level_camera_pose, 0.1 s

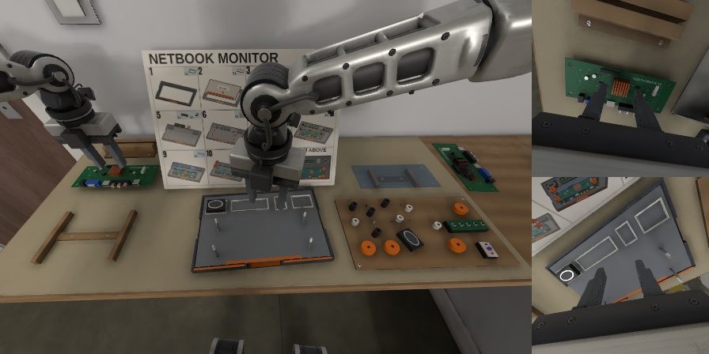R 2 328 247, -1 100 1, 96 1 -27, 47. L -377 349 375, 0 100 0, 100 0 3, 41. Base. Head 4 47. Camera 1255, 0 73 68, 100 0 0
R501582312499600501596501473047 L406587344500600500600500503041 B500500500 E500500

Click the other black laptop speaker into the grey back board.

R514582309500600500590500456047
